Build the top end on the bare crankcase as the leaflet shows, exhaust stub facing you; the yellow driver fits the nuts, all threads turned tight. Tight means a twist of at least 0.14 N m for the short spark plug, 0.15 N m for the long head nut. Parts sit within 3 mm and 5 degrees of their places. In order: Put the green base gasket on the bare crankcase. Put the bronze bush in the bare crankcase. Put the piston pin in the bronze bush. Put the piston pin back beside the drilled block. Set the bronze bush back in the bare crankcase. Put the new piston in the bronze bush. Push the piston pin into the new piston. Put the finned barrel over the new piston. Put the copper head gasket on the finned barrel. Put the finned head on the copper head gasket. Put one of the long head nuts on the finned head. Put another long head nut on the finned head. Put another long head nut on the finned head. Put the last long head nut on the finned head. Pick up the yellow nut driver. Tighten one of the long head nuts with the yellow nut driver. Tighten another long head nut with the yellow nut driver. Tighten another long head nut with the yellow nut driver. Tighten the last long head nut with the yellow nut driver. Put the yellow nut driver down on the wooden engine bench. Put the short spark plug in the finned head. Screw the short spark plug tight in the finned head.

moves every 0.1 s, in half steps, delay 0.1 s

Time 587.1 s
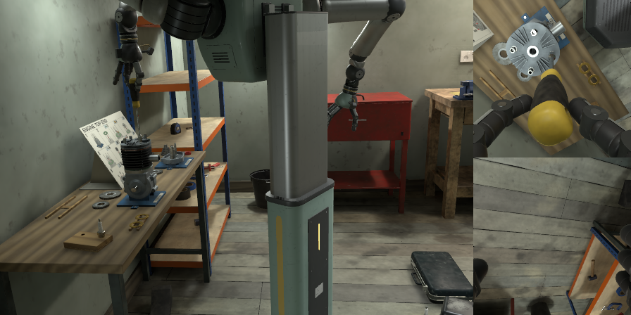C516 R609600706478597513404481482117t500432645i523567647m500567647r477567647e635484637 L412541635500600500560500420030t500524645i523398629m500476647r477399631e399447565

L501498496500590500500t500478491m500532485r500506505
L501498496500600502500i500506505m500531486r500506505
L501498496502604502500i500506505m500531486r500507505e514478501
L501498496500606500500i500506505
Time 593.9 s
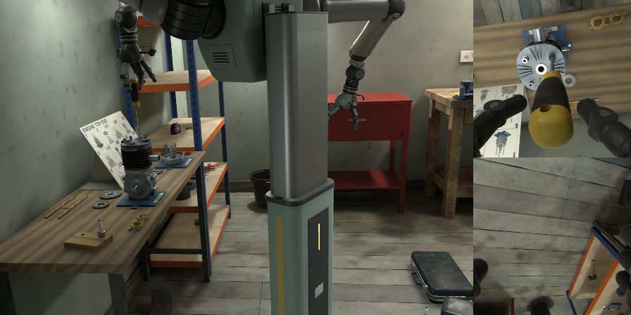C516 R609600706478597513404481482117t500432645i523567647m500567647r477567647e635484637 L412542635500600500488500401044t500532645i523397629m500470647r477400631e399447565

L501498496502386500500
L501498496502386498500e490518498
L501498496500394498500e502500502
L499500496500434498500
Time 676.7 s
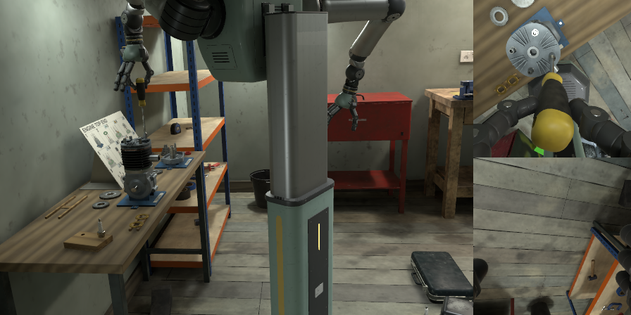C516 R609600706478597513404481482117t500432645i523567647m500567647r477567647e635484636 L413542650499600500583501555021t500522644i523419644m500483645r477419644e414437579

L501498494500538500500t500485494m500521490e498502502
L501498494500536500500t500483493m500524488
L501498494500534500500t500482493m500525488e496504499
L502498490500540500500t500481493m500525489
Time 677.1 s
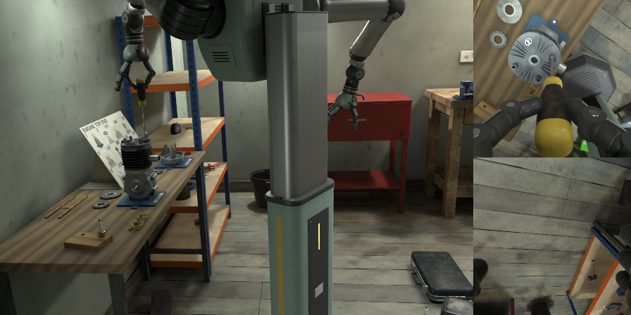C516 R609600706478597513404481482117t500432645i523567647m500567647r477567647e635484636 L413542651499600500596501529016t500520643i523420645m500486644r477419644e414437579

L502498490500564500500m500524489
L502498490498590500500m500524489
L503498488498602500500t500484493m500525487
L501498486500596500500t500485494e539468509
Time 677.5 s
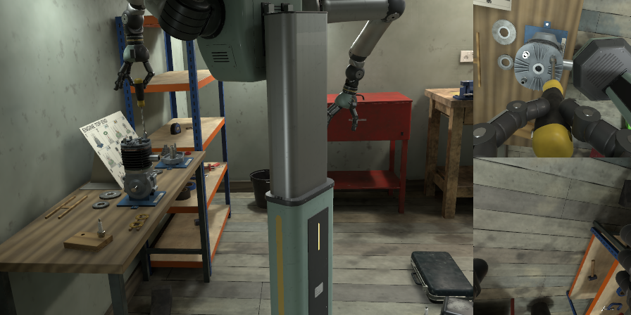C516 R610600706478597513404481482117t500432645i523567647m500567647r477567647e635484636 L413542651500600500597500475003t500514642i523420645m500493643r477419644e418434580

L497496485500560500500t500485494m500521489e535474508
hold
Lt500487494m500518491
Lt500486494m500519490
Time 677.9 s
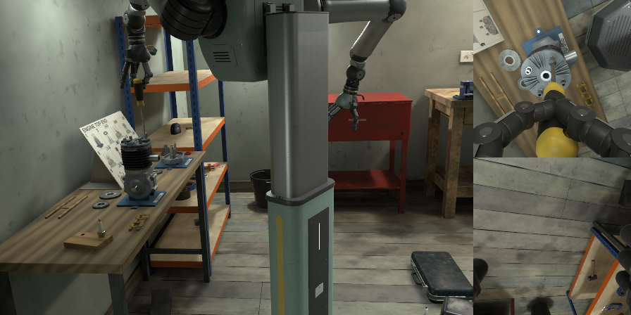C516 R610600706478597513404480482117t500432645i523567647m500567647r477567647e635484636 L414542651500600501581500441000t500510642i523420645m500497641r477419644e422430581

L497498493500500500500
Lt500485493m500519489
Lt500485493m500520489
Lt500485493
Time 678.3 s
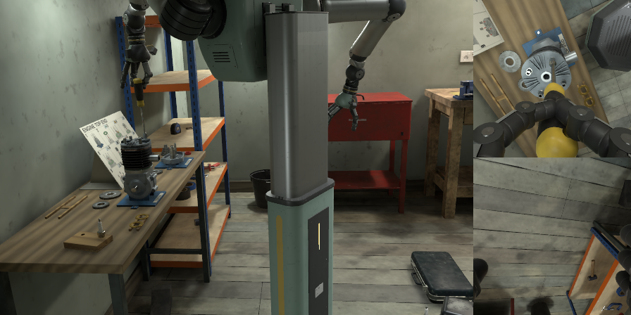C516 R609600706478597513404481482117t500432645i523567647m500567647r477567647e635484636 L414542652500600501580500440000t500510642i523420645m500498642r477419644e422430581

L496500491
L499498496500500500500t500484492m500521488
hold
Lt500485492m500520488
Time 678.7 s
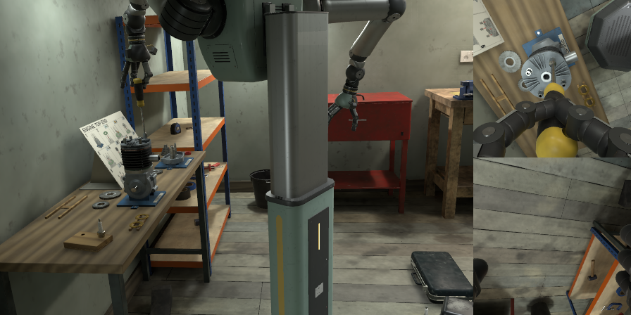C516 R610600706478597513404480482117t500432645i523567647m500567647r477567647e635484636 L415542652500600501580500440000t500510643i523420645m500498643r477419644e422430581

hold
L501498496500500500500t500486492m500519488
hold
Lt500487492m500518488
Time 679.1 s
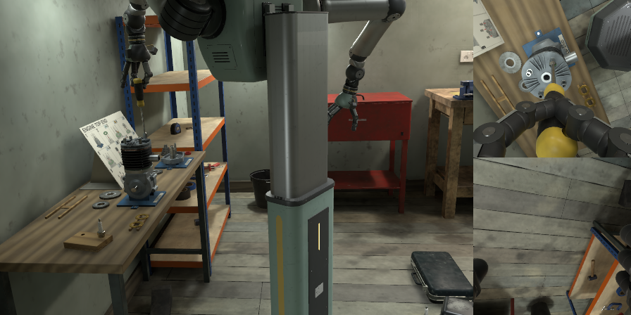C516 R609600706478597513404481482117t500432645i523567647m500567647r477567647e635484636 L415542652501600501579500439000t500510643i523420645m500498643r477419644e422430582

Lt500488492m500517488
hold
L494498488498496502500t500495495i500496498m500508493r500496498
L490498481496494501500t500511500i500488493m500488502r500489493
L490498481498494502500t500525503i500484490m500470506r500484490
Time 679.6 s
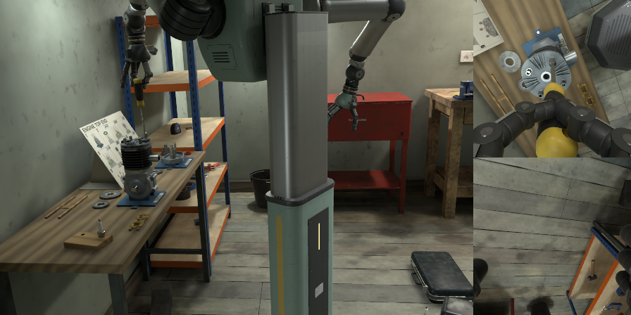C516 R610600706478597513404480482117t500432645i523567647m500567647r477567647e635484636 L414542652500600500580500440000t500511641i523416643m500496641r477415642e423430582

L489498483498494502500t500527503i500486491m500466506r500487491
L492500488500494500500t500523503i500489492m500470504r500489491
L497500495500492500500t500511501i500492493m500489501r500492494
L500498498500482500500t500502501m500499500
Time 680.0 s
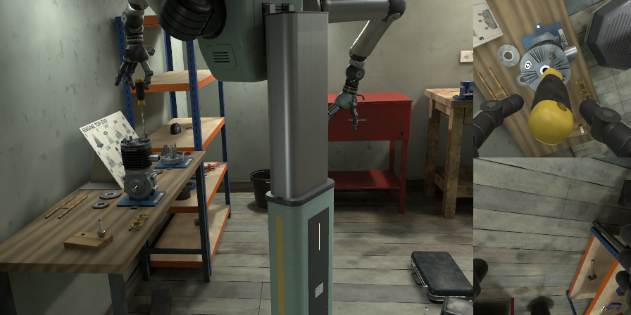C516 R609600706478597513404481482117t500432645i523567647m500567647r477567647e635484636 L413542649500600499583500444057t500537645i523400632m500463647r477400631e422430581

L504498501500468500500t500497500i500497497m500504500
L504498499500448500500i500497498m500504500
L501498496500428500500t500497500
L497498495502410500500i500497497m500502499e470526495
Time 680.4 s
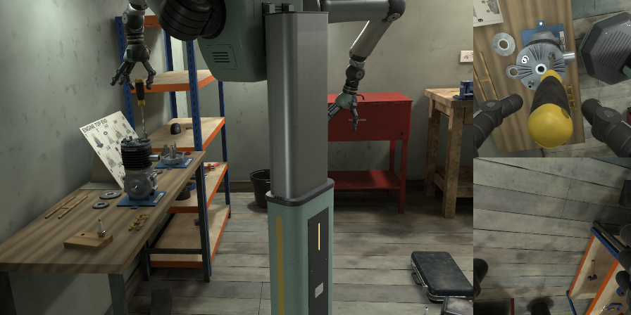C516 R610600706478597513404480482117t500432645i523567647m500567647r477567647e635484637 L413542650500600499598500479051t500535645i523399631m500467647r477398629e419433581

L497500493502396500500t500498500m500502499e460536495
L499500494500388500500
L501498496500388500500m500501500
L502498498500388500500t500499500m500501500
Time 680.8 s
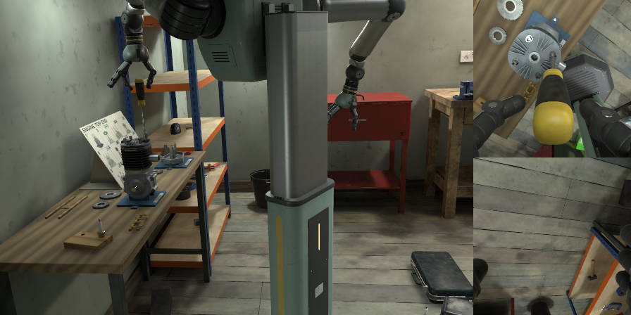C516 R609600706478597513404481482117t500432645i523567647m500567647r477567647e635484637 L413542650500600499582501557047t500534645i523398629m500468646r477398629e412440579

L500498498500388500500t500499500
L501500496500388500500
L499498496502388502500t500499500e489520502
L499498496500388502500
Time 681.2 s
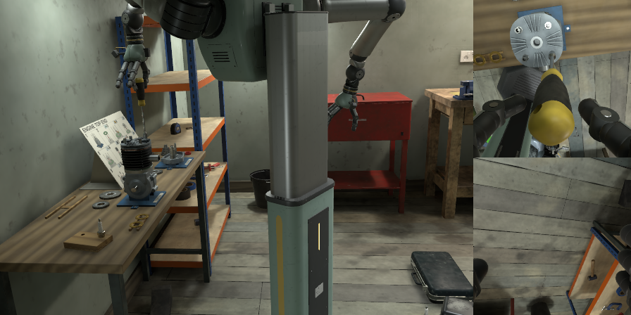C516 R609600706478597513404481482117t500432645i523567647m500567647r477567647e635484637 L413542650500600499512501599046t500533645i523398629m500469646r477398629e407445579

L501500496500388500500e491518504
L501500496502386500500
L501498496502388500500e498506502
L501498496500388500500e505496503
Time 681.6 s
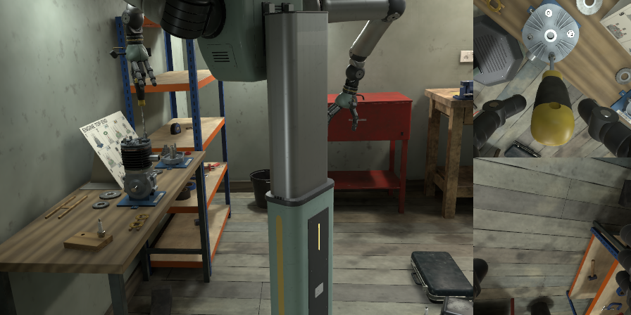C516 R609600706478597513404481482117t500432645i523567647m500567647r477567647e635484637 L413542650499600499433500575046t500533645i523398629m500469646r477398629e405448579

L501498496500388500500e505498505
L501498496500386500500e502500502
L499498496502388500500e503496503
L499498496502390500500e502500502
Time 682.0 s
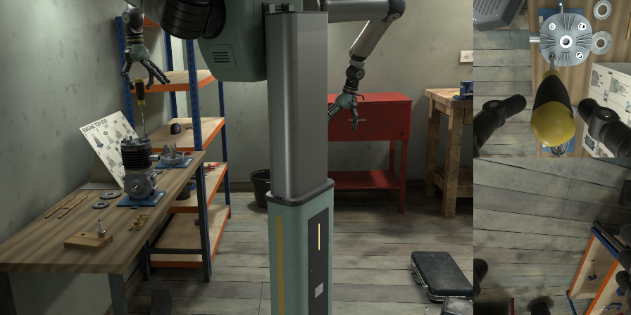C516 R610600706478597513404481482117t500432645i523567647m500567647r477567647e635484637 L413542650499600499400499500046t500533645i523398629m500469646r477398629e406448579

L501500496500388500500e502502502
L501500496500386500500e501504504
L500498498502386500500e502500502
L501498496502388500500e500502502
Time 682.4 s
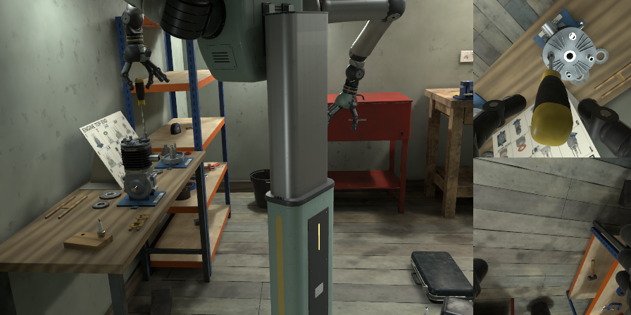C516 R609600706478597513404481482117t500432645i523567647m500567647r477567647e635484637 L413542650499600499434499424046t500533645i523398629m500469646r477398629e406448579

L499498496500388500500e503498503
L499498496500388500500e500502502
L501498496502392500500e502498502
L501500496502426500500
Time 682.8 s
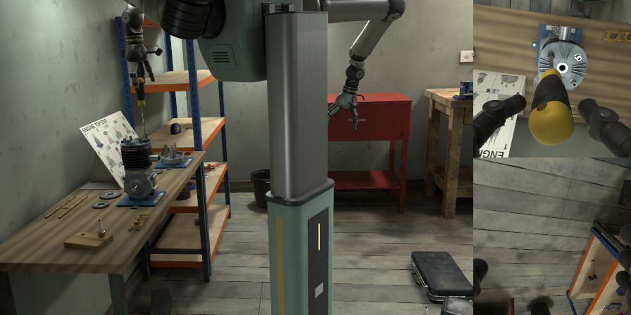C516 R610600706478597513404481482117t500432645i523567647m500567647r477567647e635484637 L413542650499600499512499401046t500533645i523398629m500469646r477398629e406448579

L501498496500470500500
hold
hold
L499498496t500499500
Lt500496500m500504500
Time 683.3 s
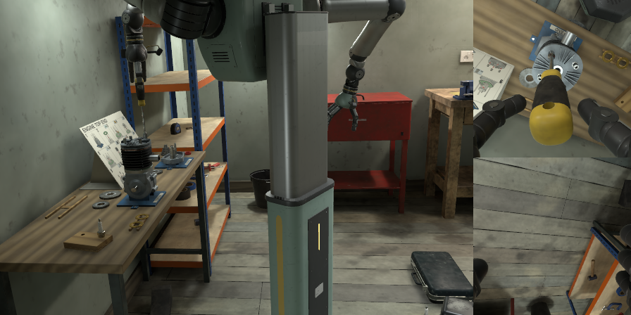C516 R609600706478597513404481482117t500432645i523567647m500567647r477567647e635484637 L413542650500600499525499403046t500532645i523398629m500469646r477398629e406448579

Lt500495500m500505500
L499498496500502500500t500495500
L498498498500506500500t500495500m500505500
L500498498502510500500t500495500m500505500
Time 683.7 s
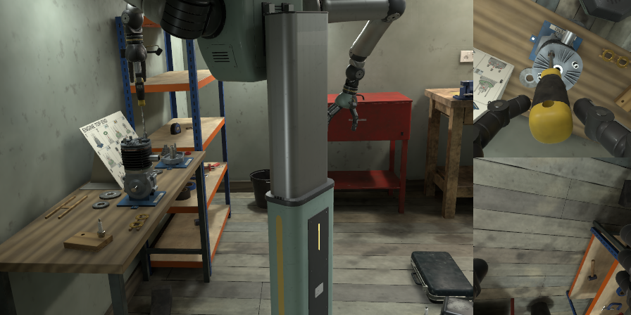C516 R609600706478597513404481482117t500432645i523567647m500567647r477567647e635484637 L413542650500600499523499403036t500527645i523398629m500474646r477398629e406448579

L501498496502520500500t500495500e508490502
L501498496500536500500t500495500m500505500
L501498496500568500500t500496499i500501501m500507498r500501501
L500500498500596500500t500489496i500505504m500519493r500505504
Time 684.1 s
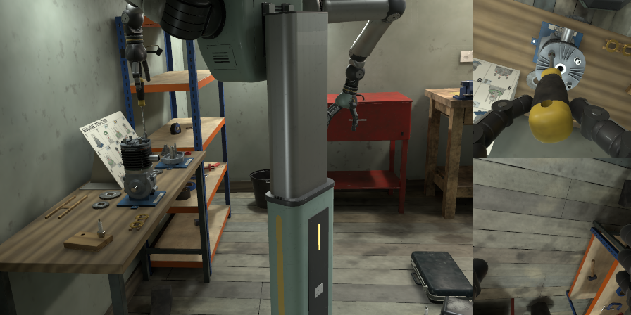C516 R610600706478597513404481482117t500432645i523567647m500567647r477567647e635484636 L413542650499600499492499400030t500524645i523398629m500477647r477398629e407445579

L502500498500606500500t500481492i500506505m500529487r500506505e521474507
L503498497500610500500t500481492i500506505m500528487r500506505
L503496495498610500500t500481492i500506505m500524489r500506505
L504498491498612500500t500485494i500506505m500524489r500507505e525474506
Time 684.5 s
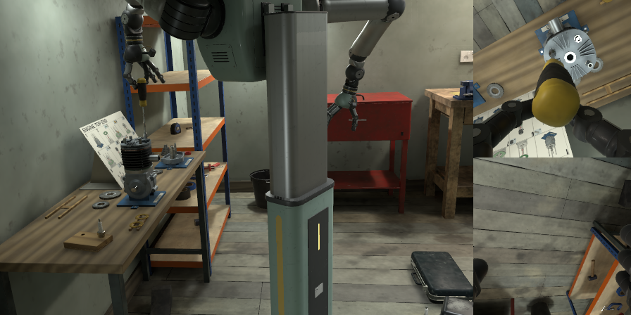C516 R609600706478597513404481482117t500432645i523567647m500567647r477567647e635484636 L412542651499600500422499437009t500514641i523404635m500487644r477404635e411440579

L505498487498612500500t500487496i500507505r500507505e518482504
L506496481498610500500t500489496i500507504m500522489r500507504e510490502
L504496480498610500500t500489496i500506504m500520489r500507504e503498503
L500496480498610500500t500489496i500506504m500519490r500507504e503498503
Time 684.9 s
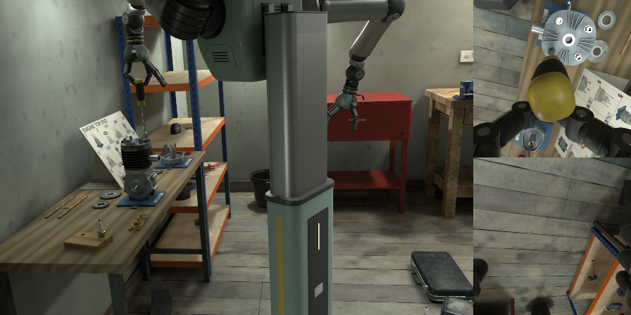C516 R610600706478597513404480482117t500432645i523567647m500567647r477567647e635484636 L413542652499600500401499515000t500508640i523412640m500496642r477413640e414437580

L500496480498610500500i500506503m500519490r500507504e503500503
L500496480498610502500t500487495i500503501m500519489r500506503e503502505
L497498479498610502500t500506504i500482486m500493504r500481486e501502504
L492498480498588500500t500502503m500496504e497504503
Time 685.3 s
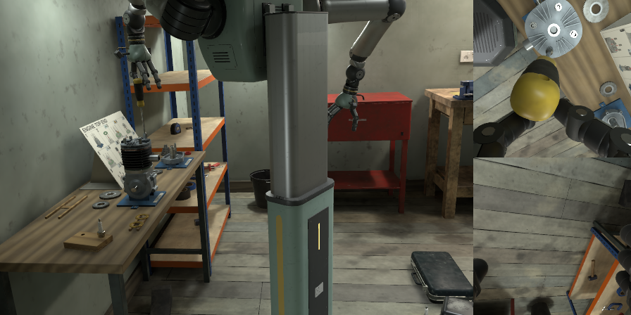C516 R610600706478597513404480482117t500432645i523567647m500567647r477567647e635484636 L414542652500600500445500584000t500510642i523414641m500498643r477416642e414437579

L490498481498544500500m500498504e497506503
Lt500497501i500493495m500498503r500492494
L484502482t500495500
hold
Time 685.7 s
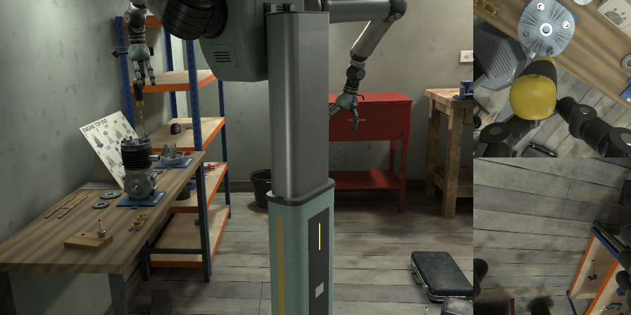C516 R610600706478597513404480482117t500432645i523567647m500567647r477567647e635484636 L415542652500600500463500593000t500514646i523397628m500500645r477397629e414438580

L497500493500500500500t500493499
Lt500495499m500496501
L494500490t500490495i500502502m500509494r500503503
Lt500483491i500505504m500520487r500506505
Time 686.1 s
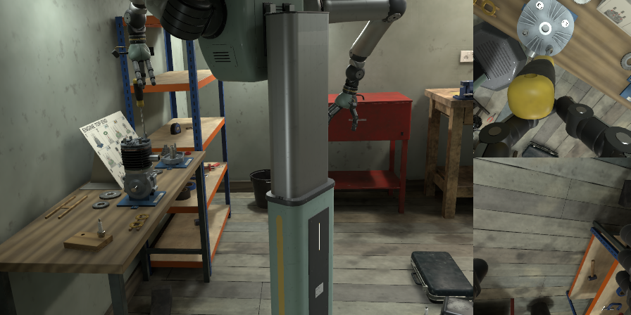C516 R609600706478597513404481482117t500432645i523567647m500567647r477567647e635484636 L415541652500600500464500593000t500512646i523397629m500499646r477397629e414438580

Lt500479487i500508506m500526481r500506505
Lt500480488i500507505m500525482r500506505
L496500491t500487491i500502502m500517487r500502502
L499500494t500505498i500496498m500493498r500498498
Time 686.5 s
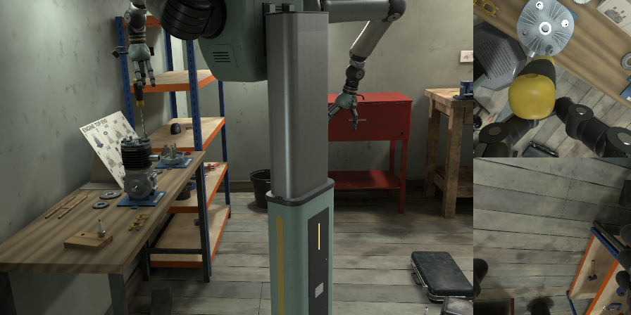C516 R610600706478597513404480482117t500432645i523567647m500567647r477567647e635484636 L415542652500600500464500593000t500511644i523405635m500500644r477404635e414438580

L503498497t500523500i500493495m500470502r500494495
L506498499t500526501i500495495m500465504r500496497
Lm500465504r500494494
Lt500511501m500478501r500497497
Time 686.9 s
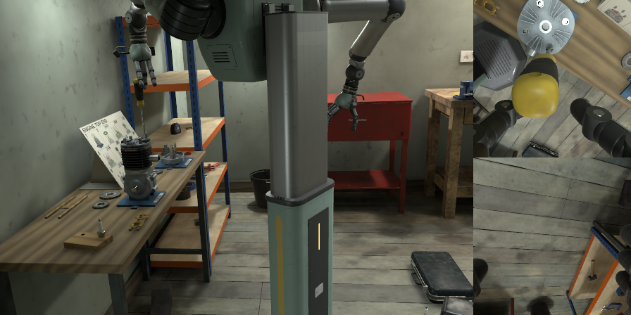C516 R609600706478597513404481482117t500432645i523567647m500567647r477567647e635484636 L416542652500600500463500593046t500532644i523399630m500469647r477400631e415438581

L502498498t500504500m500495499
Lm500503499
Lt500499500i500499500m500506500
hold
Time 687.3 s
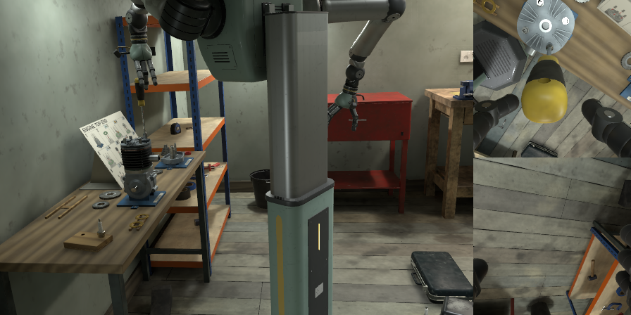C516 R609600706478597513404481482117t500432645i523567647m500567647r477567647e635484637 L416542653500600500463500593054t500536645i523397629m500464646r477398629e415438582

hold
hold
Lt500499500m500501500
Lm500502500
Lt500499500
Lm500501500
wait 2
L497500493
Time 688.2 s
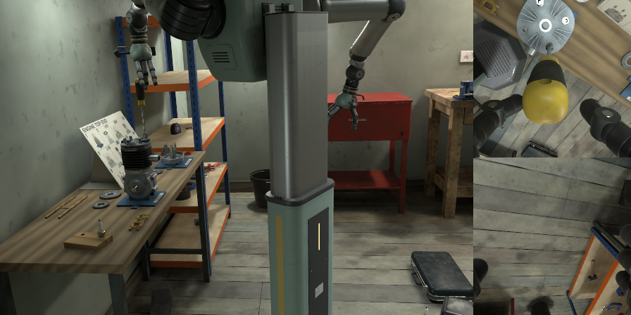C516 R610600706478597513404481482117t500432645i523567647m500567647r477567647e635484637 L416542653500600500463500593049t500534645i523397629m500468647r477398629e415438582

L496500489
L493500484
L489500483502498500500
L487500483
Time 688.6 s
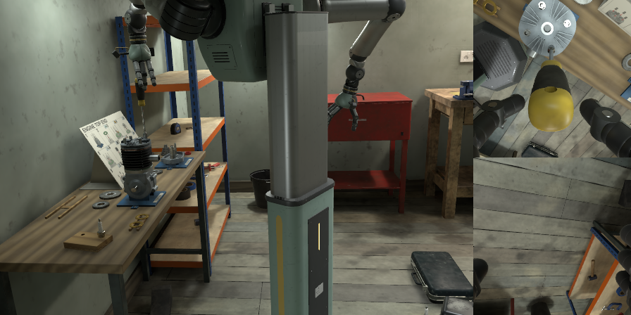C516 R610600706478597513404481482117t500432645i523567647m500567647r477567647e635484637 L415542651500600500463500593049t500534645i523397629m500468647r477398629e413438579

L487498485
L488498489
L491498494
hold
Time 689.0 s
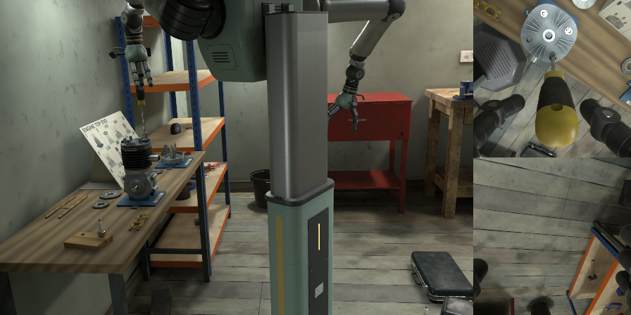C516 R609600706478597513404481482117t500432645i523567647m500567647r477567647e635484637 L413542649500600501463500593049t500534645i523397629m500468647r477398629e412438578

hold
hold
L502498498t500497500m500504500
L504498499t500495500m500506500
L504498499
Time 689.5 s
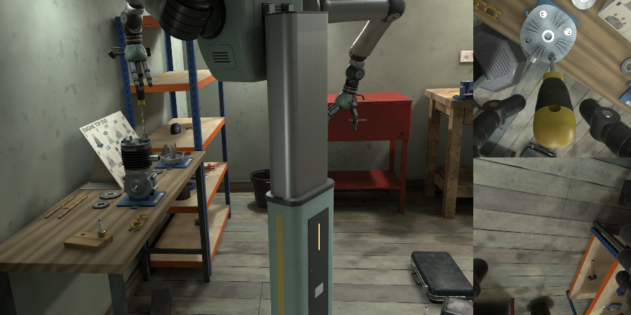C516 R609600706478597513404481482117t500432645i523567647m500567647r477567647e635484637 L413542649500600500463500593044t500532645i523397629m500471647r477398629e412438578

Lt500495500m500506500
Lt500495500m500506500
L501498496500502500500t500495500m500506500
Lt500495500m500506500
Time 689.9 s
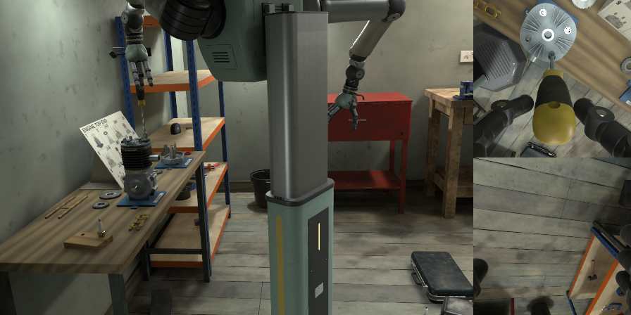C516 R609600706478597513404481482117t500432645i523567647m500567647r477567647e635484637 L413542649500600500463500593032t500527645i523397629m500478647r477398629e412438578

Lt500495500m500506500
Lt500496499m500508497
L500500498500502500500t500486495i500503503m500523490r500505504
L498500498500508500500t500476490i500506505m500536481r500506505
L499498496500514500500t500473488i500507506m500538478r500506505
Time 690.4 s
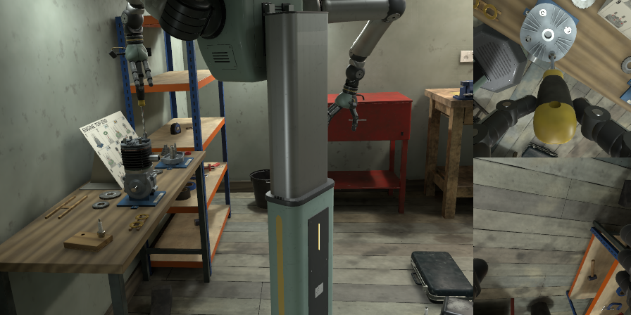C516 R609600706478597513404481482117t500432645i523567647m500567647r477567647e635484637 L413542650500600500465500594026t500525645i523399630m500481646r477400631e413438579

L501498496500520500500t500473488i500506505m500539478r500506505
L501498496500526502500i500506505r500506505
L501498496500530502500t500474489i500507505r500507505
L501498496502530500500r500507504e496504501
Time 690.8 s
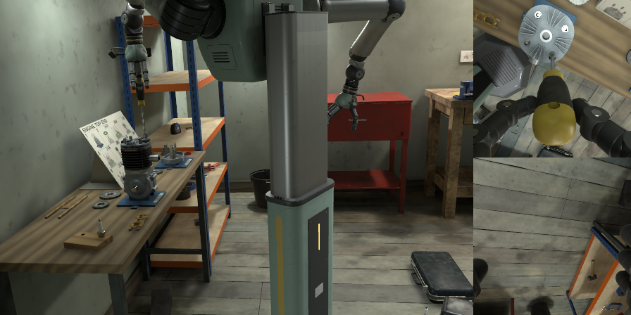C516 R609600706478597513404481482117t500432645i523567647m500567647r477567647e635484637 L413542649499600500480500598025t500524644i523406637m500481646r477407637e414437579

L501498496500494500500r500507504e500502502
Li500504502r500507504
Li500504502r500507504
Li500504502r500506503
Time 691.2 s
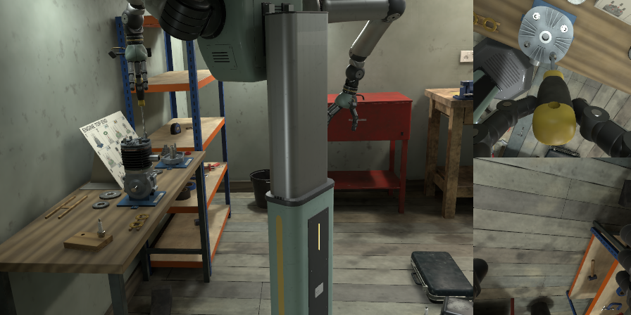C516 R609600706478597513404481482117t500432645i523567647m500567647r477567647e635484637 L413542649500600499480501598025t500524644i523412641m500481646r477415642e414437579

Li500505503
L499498496500498500500i500505503r500503501
L499498496500492500500
L501496496502484500500
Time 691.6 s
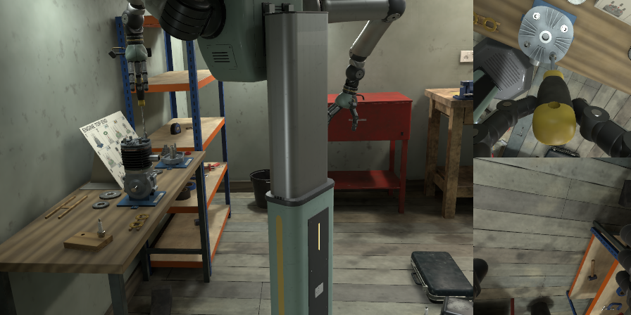C516 R610600706478597513404481482117t500432645i523567647m500567647r477567647e635484637 L413542649500600499478501598025t500524644i523418644m500481646r477421644e414437579

L501496496502474500500
L501490496500470500500
L501474494500480500500
L505462489
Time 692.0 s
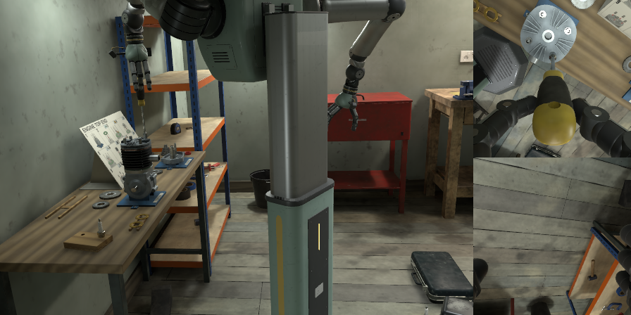C516 R609600706478597513404481482117t500432645i523567647m500567647r477567647e635484636 L413541649499600499461500592025t500524644i523419644m500481646r477422645e413437578

L508466483
L509480479
L503492486
L499496494
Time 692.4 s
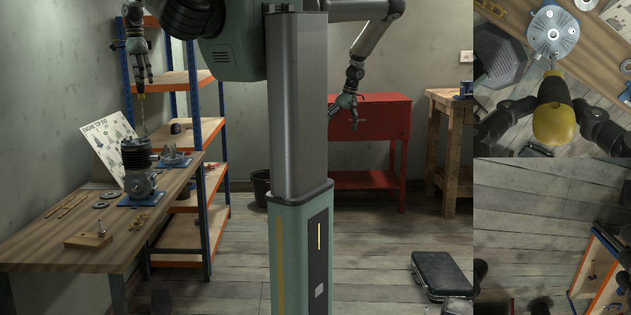C516 R610600706478597513404480482117t500432645i523567647m500567647r477567647e635484636 L415535646499600500460500592025t500524644i523419644m500481646r477422645e413434575

hold
hold
L497496495500478500500
L494494490500454500500
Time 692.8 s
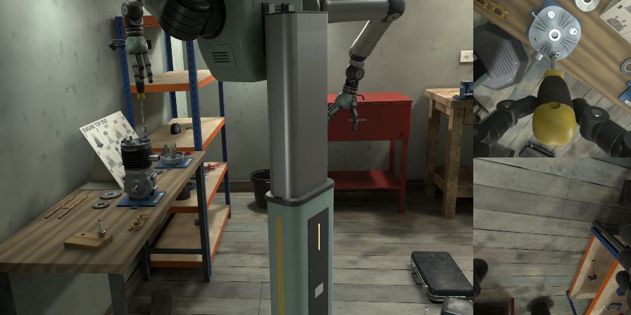C516 R609600706478597513404481482117t500432645i523567647m500567647r477567647e635484637 L414535647499600499459500591025t500524644i523419644m500481646r477422645e413435575

L489494487502428500500e485512493
L485496484502406500500e482514490
L485496484500396498500e479520491
L485498484500396498500e479522491
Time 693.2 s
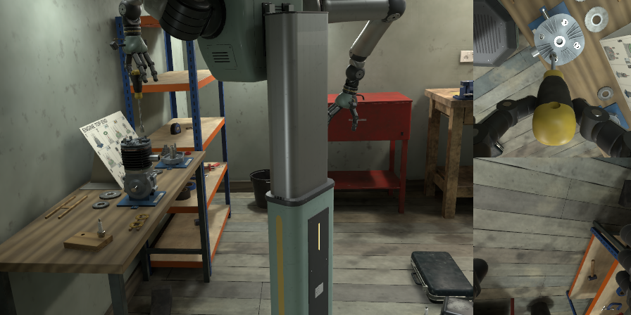C516 R609600706478597513404481482117t500432645i523567647m500567647r477567647e635484636 L412535645499600500415500552025t500524644i523419644m500481646r477421645e408438572

L485498484500394500500
L485498484500396500500
L483498486500394500500e488510491
L485500484500394500500e494502490
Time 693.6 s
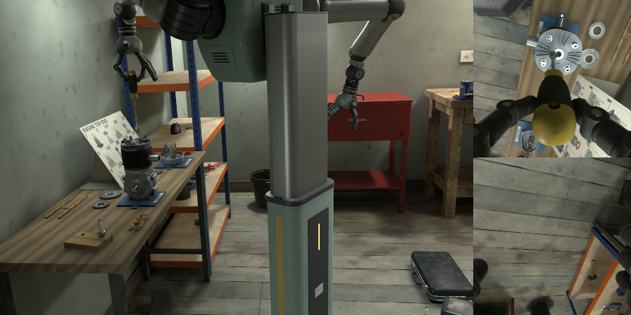C516 R609600706478597513404481482117t500432645i523567647m500567647r477567647e635484637 L408535642500600500403500476025t500524644i523419644m500481646r477421645e404442569

L485498484500396500500e494502490
L485498484502396500500e496500491
L483498484502394500500e494502490
L485498484500394500500e496498491
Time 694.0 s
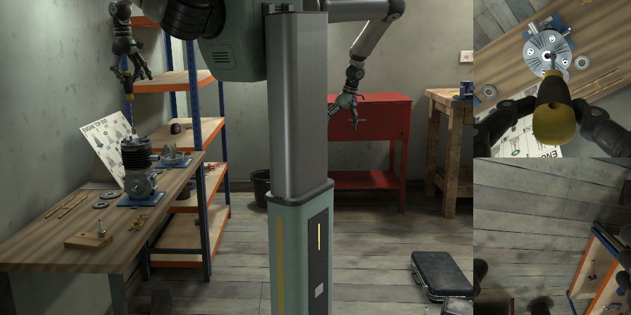C516 R610600706478597513404481482117t500432645i523567647m500567647r477567647e635484637 L405535639499600500449499414025t500524644i523419644m500481646r477421645e403442567

L485498484500394500500e495502493
L483498486502394500500e496500491
L483500484502396500500e494502488
L485498484500398500500e492508490
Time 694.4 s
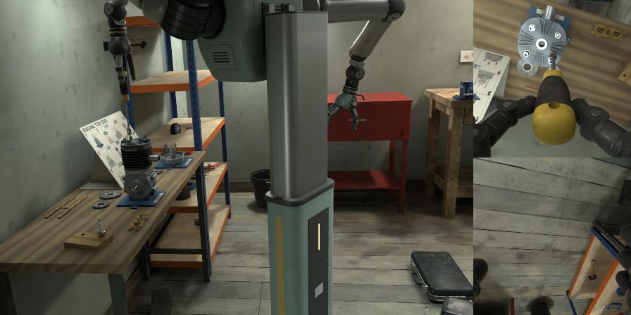C516 R609600706478597513404481482117t500432645i523567647m500567647r477567647e635484637 L401535637499600500526500404025t500524644i523419644m500481646r477421645e402443564

L489500485500416500500e489514493
L492498490502440500500e491510494
L495498493502468500500
L499498496
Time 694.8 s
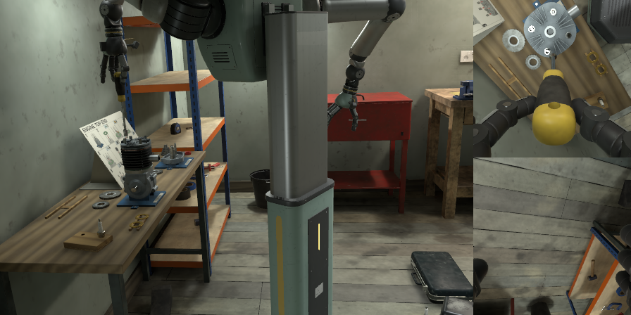C516 R609600706478597513404481482117t500432645i523567647m500567647r477567647e635484637 L399535635499600500574500432025t500524644i523419644m500481646r477421645e400445562

hold
hold
L495504505500516500500
L489510512502530500500
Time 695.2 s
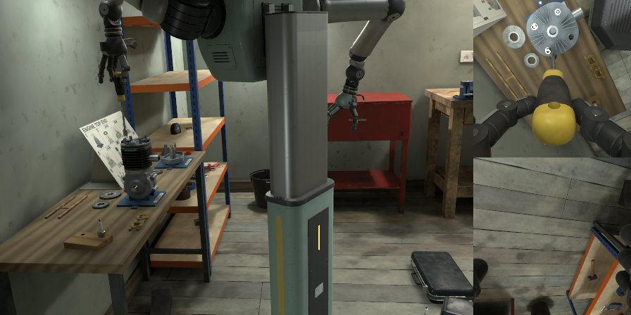C516 R610600706478597513404481482117t500432645i523567647m500567647r477567647e635484637 L399535635499600500574501432025t500524644i523419644m500481646r477421645e400445563

L490506510502522500500
L496500501
hold
hold
